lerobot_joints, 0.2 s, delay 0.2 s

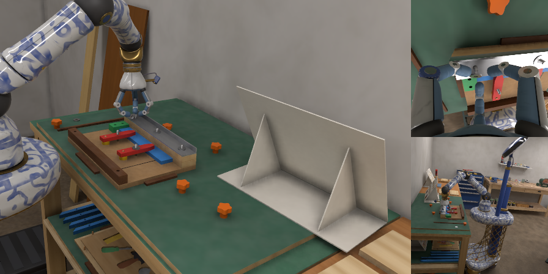R joints 14 48 51 92 133 -70 -6, 529 126 81, -3 -17 -98, -54 -83 16, 32, tips 0 -25 131, 20 12 132, -20 12 132. Torso joints 530. Base. Camera -132 -1052 593, 59 71 -39, 79 -61 8
{"j1.pos": 14.0, "j2.pos": 47.5, "j3.pos": 51.0, "j4.pos": 91.6, "j5.pos": 133.3, "j6.pos": -69.8, "j7.pos": -6.3, "grip.pos": 22, "thumb_x.pos": 0.0, "thumb_y.pos": -24.5, "thumb_z.pos": 131.4, "index_x.pos": 20.4, "index_y.pos": 12.0, "index_z.pos": 132.4, "middle_x.pos": -20.2, "middle_y.pos": 11.8, "middle_z.pos": 132.4, "t1.pos": 529.7, "forward.pos": 0.0, "left.pos": 0.0, "turn_left.pos": 0.0}

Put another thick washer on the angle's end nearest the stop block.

{"j1.pos": 13.7, "j2.pos": 47.0, "j3.pos": 51.3, "j4.pos": 90.6, "j5.pos": 134.1, "j6.pos": -71.3, "j7.pos": -6.5, "grip.pos": 28, "thumb_x.pos": 0.0, "thumb_y.pos": -33.2, "thumb_z.pos": 134.4, "index_x.pos": 21.7, "index_y.pos": 12.6, "index_z.pos": 132.5, "middle_x.pos": -21.3, "middle_y.pos": 12.5, "middle_z.pos": 132.5, "t1.pos": 529.6, "forward.pos": 0.1, "left.pos": 0.2, "turn_left.pos": 0.0}
